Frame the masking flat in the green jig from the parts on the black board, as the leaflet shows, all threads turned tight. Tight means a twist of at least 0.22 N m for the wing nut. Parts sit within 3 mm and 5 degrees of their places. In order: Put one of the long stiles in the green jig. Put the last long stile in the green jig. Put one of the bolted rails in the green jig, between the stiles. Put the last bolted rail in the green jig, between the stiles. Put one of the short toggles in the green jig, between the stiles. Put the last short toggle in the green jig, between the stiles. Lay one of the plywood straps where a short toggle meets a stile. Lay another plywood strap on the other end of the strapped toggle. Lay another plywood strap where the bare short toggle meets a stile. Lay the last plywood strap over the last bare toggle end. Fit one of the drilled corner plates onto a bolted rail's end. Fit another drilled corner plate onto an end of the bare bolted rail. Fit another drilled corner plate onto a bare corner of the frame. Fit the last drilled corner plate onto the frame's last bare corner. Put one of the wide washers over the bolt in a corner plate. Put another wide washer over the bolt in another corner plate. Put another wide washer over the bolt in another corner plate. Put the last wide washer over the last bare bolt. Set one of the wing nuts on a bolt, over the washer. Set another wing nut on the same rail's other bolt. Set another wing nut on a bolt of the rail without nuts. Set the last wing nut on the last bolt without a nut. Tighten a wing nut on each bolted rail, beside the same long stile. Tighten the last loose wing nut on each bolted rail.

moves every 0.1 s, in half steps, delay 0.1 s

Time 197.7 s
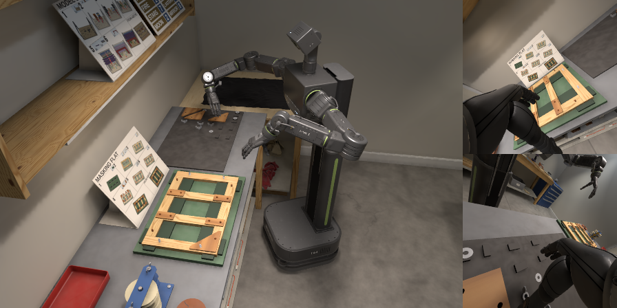C537 R467782738500600501537500407081t512487602i517591604m503593604r489593600l476590583e523722782 L518739569500600500600500498081t513510603i518411604m503410605r489410602l476412586e610712545

R505498506
hold
hold
hold
hold
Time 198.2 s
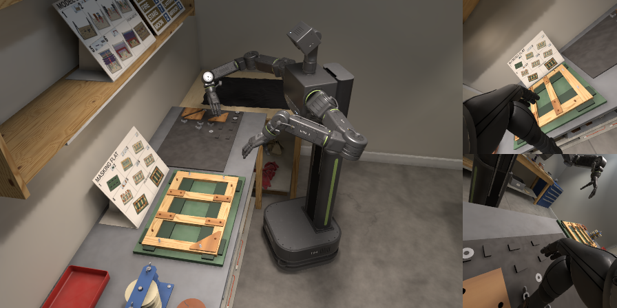C537 R467782738500600500537500407081t512487602i517591604m503593604r489593600l476590583e523722783 L518738570500600500600500498081t513510603i518411604m503410605r489410602l476412586e611712545

hold
hold
R510498515500492500500
R517502532500484500500e505486506
R530514555498472500500e505466508
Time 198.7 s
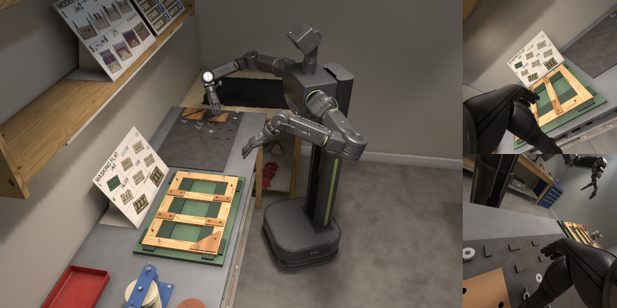C537 R468782739500600501539500408081t512487602i517591604m503593604r489593600l476590583e523722783 L518738570500600500600500498081t513510603i518411604m503410605r489410602l476412586e611712545

R535528571498466500500e498454504
R530552563496472498500e489470495
R520570542496482498500e480496486
R510570521
R505554508498496498500
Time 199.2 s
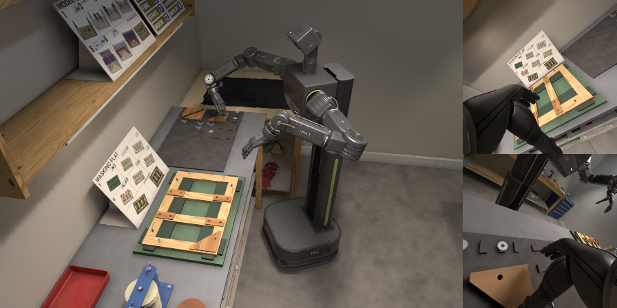C537 R473791750501600498555498416081t512487602i517591604m503593604r489593600l476590583e523717783 L518738570500600500600500498081t513510603i518411604m503410605r489410602l476412586e611712545

R502532502
hold
hold
hold
hold
hold
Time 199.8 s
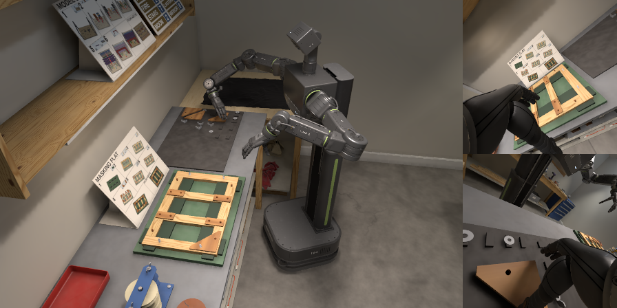C537 R473796750502600497556497417081t512487602i517591604m503593604r489593600l476590583e521719781 L518738570500600500600500498081t513510603i518411604m503410605r489410602l476412586e611713545

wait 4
R502514502
R504530502
R504538502
R502536502
R502524502
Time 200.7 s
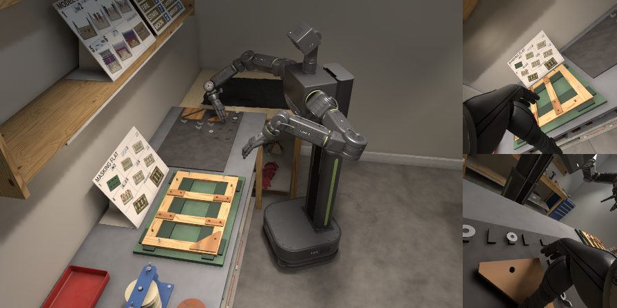C537 R473801750502600497556496417081t512487602i517591604m503593604r489593600l476590583e520721780 L518738570500600500600500498081t513510603i518411604m503410605r489410602l476412586e611713545

R502512502
hold
hold
hold
Rt500505502i500493502m500494501r500495502l500496503
Rt500511503i500488502m500488501r500490502l500492505
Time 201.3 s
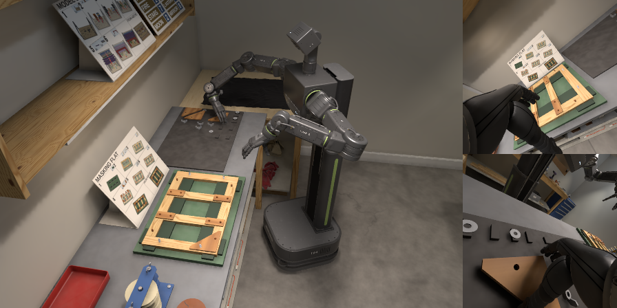C537 R473803751502600497556497417081t512487602i517591604m503593604r489593600l476590583e519722779 L518738570500600500600500498081t513510603i518411604m503410605r489410602l476412586e611713545

Ri500488501m500488501r500489501l500492505
Rt500502500i500491499m500489500r500489500
Ri500504500m500500501r500496500l501497502
Rt500508502i500502501m501501500
Rt500516504i499500502m501501501
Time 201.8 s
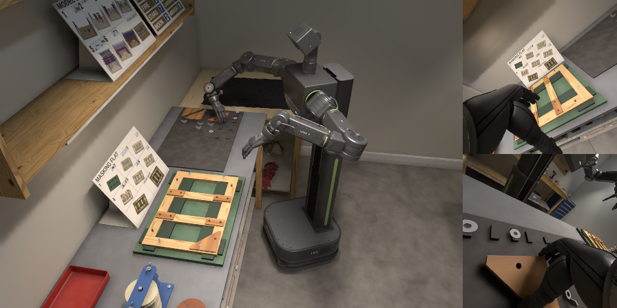C537 R473803751502600497556497417080t513490603i518582606m503583605r490580602l476582589e519722779 L518738570500600500600500498081t513510603i518411604m503410605r489410602l476412586e611713545

Rt500513503i500494501m501498500
Rt500516503i500489501m500491500r500497500l500498501
Rm500490500r500495500l500496502
Rt501515503
Rt501516503i498492500
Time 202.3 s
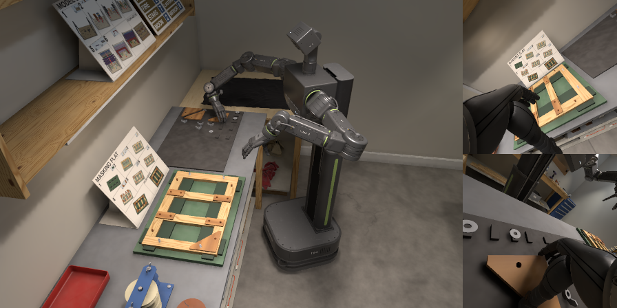C537 R473803751502600497556497417076t512493604i519580606m503583605r490577602l477578590e519722779 L518738570500600500600500498081t513510603i518411604m503410605r489410602l476412586e611713545

Ri498493500m501493500
R502500500500502500500
hold
hold
R502502500500500500500
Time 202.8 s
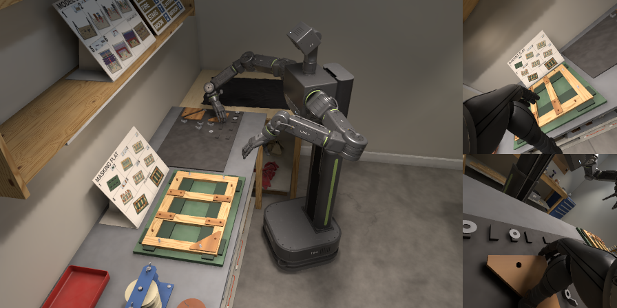C537 R473803750501600498555497416076t512493604i519580605m502583605r490576602l477577591e519722779 L518738570500600500600500498081t513510603i518411604m503410605r489410602l476412586e611713545

R502498500
R502486500
R502468500500500502500
R502438502502500502500
R506414497502498502500
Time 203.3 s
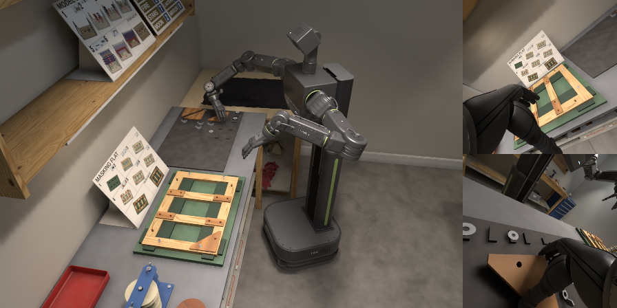C537 R473800750501600498555498417076t513494605i519581605m502583605r490576602l477577591e520721780 L518738570500600500600500498081t513510603i518411604m503410605r489410602l476412586e611713545

R517400486502488502500e524458524
R529402469502478502500t499515502i498491501m503493500e516444515 Le498498500
R544428453502466502500e506448503
R551458445502460500500e496462496
R549482449502462498500e491478493
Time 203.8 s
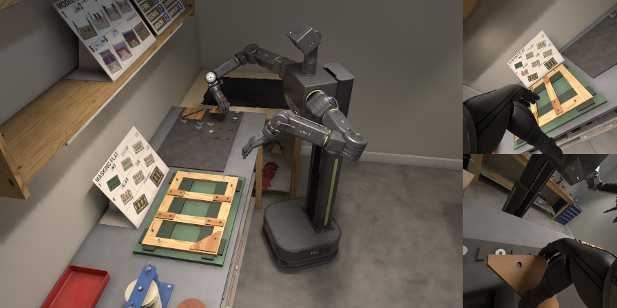C537 R478783745499600500565501424076t512494604i519581605m503583605r490576602l477577591e524712784 L518738570500600500600500498081t513510603i518411604m503410605r489410602l476412586e611712545

R540494460500468498500e489488491
R526498477e491492493
hold
hold
hold
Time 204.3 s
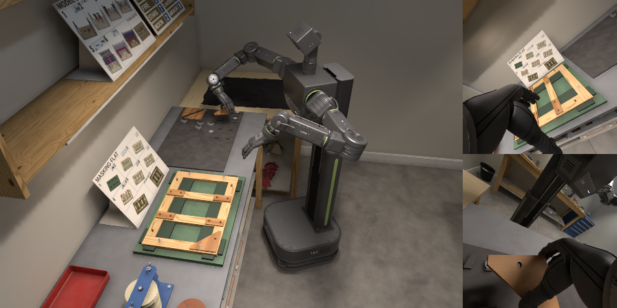C537 R484782739499600500577500436076t512494604i519581605m503583605r490576602l477577591e523709783 L518738570500600500600500498081t513510603i518411604m503410605r489410602l476412586e611713545

hold
hold
Rt501515503i497491501 B502501506
B505504516
B509507528
B513510539
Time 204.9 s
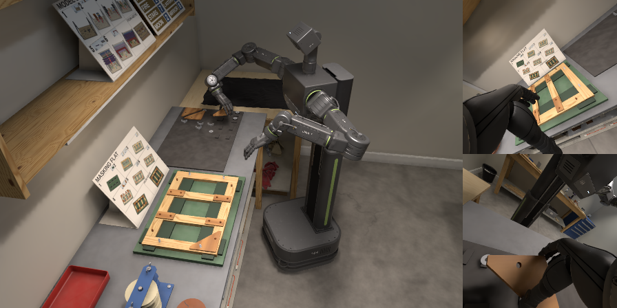C537 R481782735500600500579500439076t513493604i518581605m503583605r490576602l477577591e520709781 L521738567500600500600500501081t513510603i518411604m503410605r489410602l476412586e612713544

R501498494 B517513550
B520515559
B522517566
B523519572
B524521577
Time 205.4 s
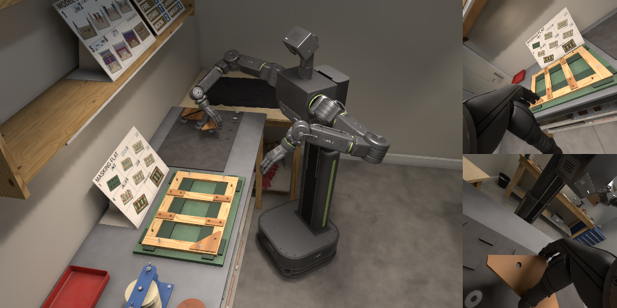C537 R464782698500600500590500456076t513493604i518581605m503583605r490576602l477577591e495709754 L537738542500600500598500522081t513510603i518411604m503410605r489410602l476412586e630713539

B525521579
B526521580
Rt500514503 B526521579
B524520576
B522518570
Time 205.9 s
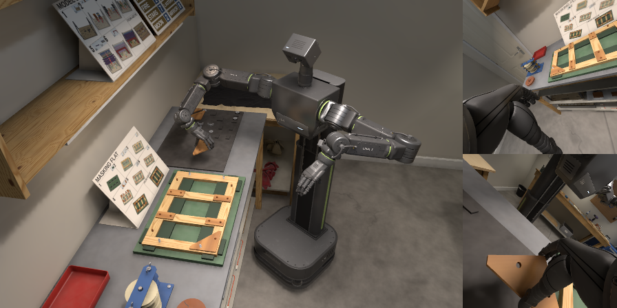C537 R454782643500600500599500484076t513493604i518581605m503583605r490576602l477577591e468709706 L570739514500600500587500549081t513510603i518411604m503410605r489410602l476412586e659713539

B521516564
B519514556
B515512546
B512510536
B508506525
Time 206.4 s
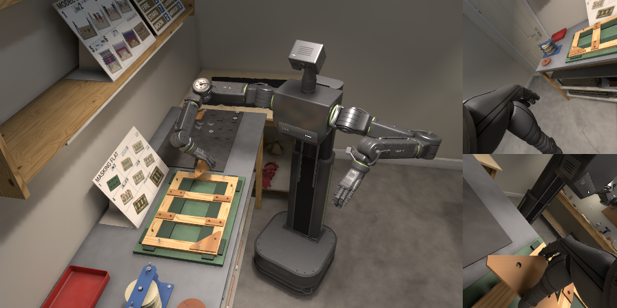C537 R457782603500600500600500505076t513493604i518581605m503583605r490576602l477577591e457709665 L597739501500600500575500566081t513510603i518411604m503410605r489410602l476412586e681713545

B504503513
hold
hold
hold
hold
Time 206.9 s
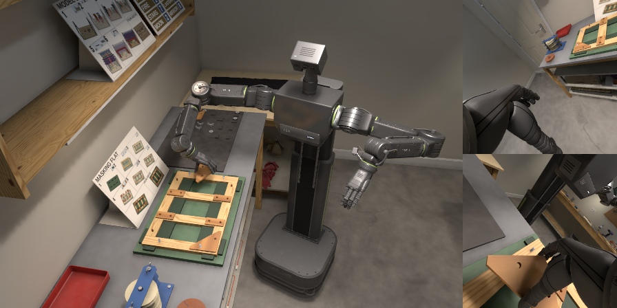C537 R459782597500600500600500509076t513493604i518581605m503583605r490576602l477577591e456709656 L602738500500600500573500569081t513510603i518411604m503410605r489410602l476412586e685713547

hold
hold
hold
R504498504500498500500
R516498502500492500500
